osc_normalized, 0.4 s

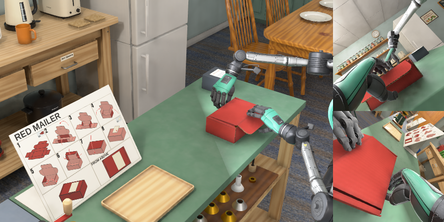R 614 -65 868, 0 0 -100, 15 99 0, 11, tips 15 34 124, 20 60 125, 4 60 125, -12 60 122, -28 62 110. L 444 -17 880, 77 -23 -59, -57 16 -81, 64, tips 15 -6 124, 21 -88 125, 4 -81 124, -12 -89 122, -28 -90 109. Base. Camera -76 1454 1805, 47 -72 -50, -83 -55 1

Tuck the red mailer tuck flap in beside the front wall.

[0.000, 0.000, 0.000, 0.000, 0.000, 0.000, 0.77, 0.000, 0.000, 0.000, 0.000, 0.000, 0.000, 0.000, 0.000, 0.000, 0.000, 0.000, 0.000, 0.000, 0.000, 0.000, 0.006, -0.001, 0.232, 0.012, 0.025, 0.000, -0.45, 0.000, 0.000, 0.000, 0.000, 0.000, 0.000, -0.004, -0.034, 0.000, 0.000, 0.000, 0.000, 0.000, 0.000, 0.000, 0.000, 0.000, 0.000]
